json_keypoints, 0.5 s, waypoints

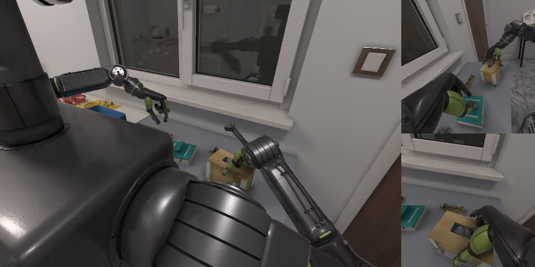R 454 -145 110, 11 48 -87, 98 -21 0, 72, tips 15 -13 123, 15 106 124, 6 43 74, -10 40 64, -21 39 59. L 465 159 199, -18 -38 -91, -60 77 -21, 4, tips 15 -33 125, 15 -60 126, 7 -44 74, -10 -40 66, -21 -39 59. Base. Camera -67 -248 541, 78 35 -52, 43 -90 3
{"right": {"points": [440.5, -202.6, 214.4, 408.5, -134.9, 109.9, 498.6, -154.6, 110.3], "thumb": [14.9, -12.7, 122.8], "index": [15.2, 105.8, 123.7], "middle": [6.0, 43.4, 73.8], "ring": [-9.5, 40.3, 64.5], "little": [-21.5, 39.1, 59.4]}, "left": {"points": [486.9, 205.1, 307.7, 458.0, 168.7, 196.4, 472.7, 149.8, 201.5], "thumb": [15.2, -32.6, 124.7], "index": [15.5, -60.3, 125.7], "middle": [6.6, -43.8, 74.0], "ring": [-9.8, -40.4, 65.7], "little": [-21.4, -39.5, 59.4]}, "base": [0.0, 0.0, 0.000]}

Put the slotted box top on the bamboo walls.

{"right": {"points": [443.0, -210.3, 258.5, 411.0, -142.6, 154.0, 501.1, -162.2, 154.5], "thumb": [15.0, -12.2, 123.0], "index": [15.2, 105.7, 123.8], "middle": [6.0, 43.4, 73.9], "ring": [-9.5, 40.3, 65.9], "little": [-21.3, 39.1, 59.6]}, "left": {"points": [486.9, 204.9, 307.8, 457.9, 168.6, 196.5, 472.7, 149.7, 201.5], "thumb": [15.2, -32.8, 124.7], "index": [15.3, -60.5, 125.7], "middle": [6.5, -43.8, 74.1], "ring": [-9.8, -40.4, 65.3], "little": [-21.1, -39.7, 59.1]}}
